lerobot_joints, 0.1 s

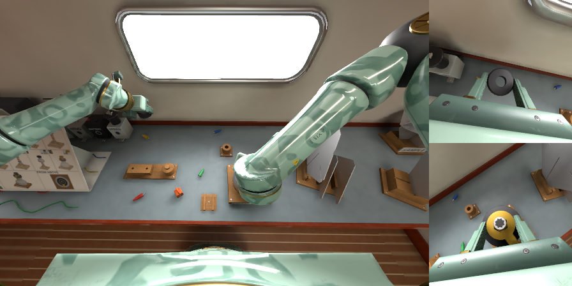R joints 113 13 -126 139 -160 113 118, 369 -133 169, 57 -27 -78, -42 -91 1, 57. L joints 72 53 -69 99 -152 78 25, 611 293 185, 60 -2 -80, -2 -100 1, 53. Torso joints 342. Base. Head 0 52. Camera 140 0 571, 62 0 -79, 0 -100 0
{"right_j1.pos": 112.9, "right_j2.pos": 13.3, "right_j3.pos": -125.6, "right_j4.pos": 139.1, "right_j5.pos": -159.5, "right_j6.pos": 112.9, "right_j7.pos": 117.6, "right_grip.pos": 52, "left_j1.pos": 72.1, "left_j2.pos": 52.8, "left_j3.pos": -69.2, "left_j4.pos": 99.4, "left_j5.pos": -152.3, "left_j6.pos": 78.3, "left_j7.pos": 25.4, "left_grip.pos": 48, "t1.pos": 342.2, "forward.pos": 0.0, "left.pos": 0.0, "turn_left.pos": 0.0, "pan.pos": -0.1, "tilt.pos": 52.0}

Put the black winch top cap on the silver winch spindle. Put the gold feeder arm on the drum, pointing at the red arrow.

{"right_j1.pos": 112.5, "right_j2.pos": 13.6, "right_j3.pos": -125.8, "right_j4.pos": 138.9, "right_j5.pos": -159.6, "right_j6.pos": 112.5, "right_j7.pos": 117.5, "right_grip.pos": 43, "left_j1.pos": 72.1, "left_j2.pos": 52.9, "left_j3.pos": -69.2, "left_j4.pos": 99.4, "left_j5.pos": -152.3, "left_j6.pos": 78.3, "left_j7.pos": 25.5, "left_grip.pos": 39, "t1.pos": 342.2, "forward.pos": -0.1, "left.pos": 0.0, "turn_left.pos": 0.0, "pan.pos": 0.0, "tilt.pos": 52.0}
